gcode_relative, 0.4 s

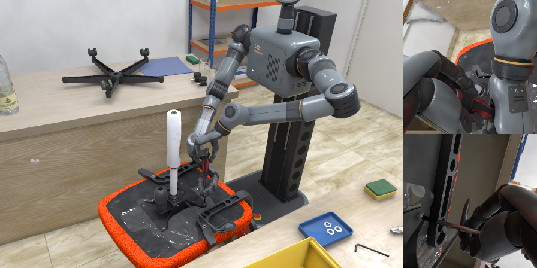R 565 218 693, 68 52 -51, -61 79 0, 0, tips 16 42 123, 24 52 125, 6 51 124, -13 51 120. L 536 177 825, 10 19 -98, -77 64 5, 22, tips 17 -26 123, 25 -65 124, 6 -64 124, -13 -40 65. Camera 1092 1025 1584, -45 -71 -54, -86 52 3

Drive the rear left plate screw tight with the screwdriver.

T2 G91 G1 X10.5 Y20.0 Z1.8 A-5.5 B3.0 C-0.2 S6.1
T2 M100 (thumb) 0.5 -4.9 -2.5
T2 M100 (index) 0.0 4.7 -1.0
T2 M100 (middle) 0.0 3.9 -1.7
T2 M100 (ring) -0.1 -0.1 -3.2
